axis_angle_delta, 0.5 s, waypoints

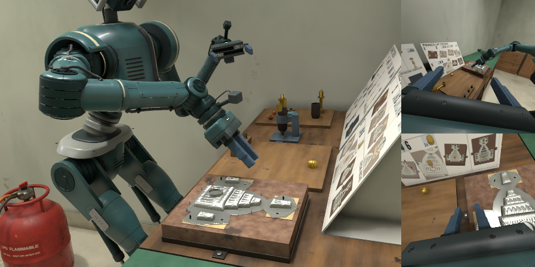R 516 -225 93, 66 3 -75, 5 -100 1, 30. L 338 229 278, 49 -87 -7, -87 -48 -12, 110. Base. Camera 757 -1074 448, -38 87 -31, 93 37 -7

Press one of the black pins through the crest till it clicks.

right position: -11.4 16.0 0.0; rotation: 0.12 -0.62 0.77 6.9
left position: 0.0 0.0 0.0
